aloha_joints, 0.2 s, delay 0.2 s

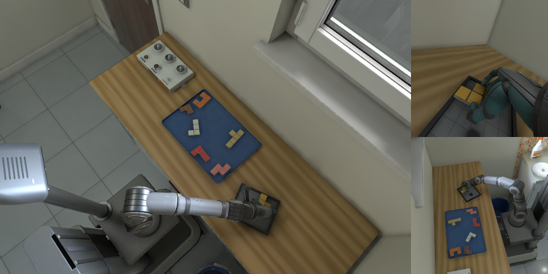R joints 14 9 -30 106 20 23 20, 465 -303 37, 42 17 -89, 38 -92 0, 28, tips 12 12 92, 13 69 92, 5 38 53. Torso joints 375. Base. Camera 195 -253 1119, 25 28 -93, 74 -67 0
[0.240, 0.150, -0.518, 1.851, 0.355, 0.399, 0.343, 0.35, 0.012, 0.012, 0.092, 0.013, 0.069, 0.092, 0.005, 0.038, 0.053, 0.375, 0.000, 0.000, 0.000]

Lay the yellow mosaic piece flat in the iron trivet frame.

[0.292, 0.159, -0.473, 1.902, 0.481, 0.339, 0.226, 0.17, 0.012, 0.025, 0.088, 0.015, 0.054, 0.088, 0.005, 0.038, 0.052, 0.375, 0.000, 0.000, 0.000]
